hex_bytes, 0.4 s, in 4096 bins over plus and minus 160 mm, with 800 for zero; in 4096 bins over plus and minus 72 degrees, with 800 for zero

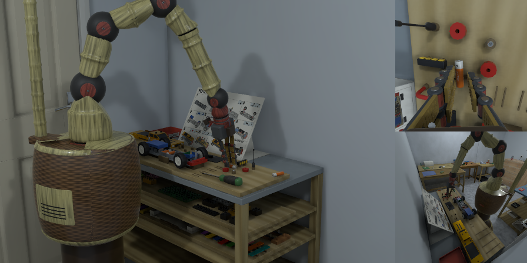R 117 647 2068, 17 97 20, -63 26 -73, 20. Camera 697, 0 25 97, 100 1 0

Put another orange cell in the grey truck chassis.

7FE7FF85C800800800D88
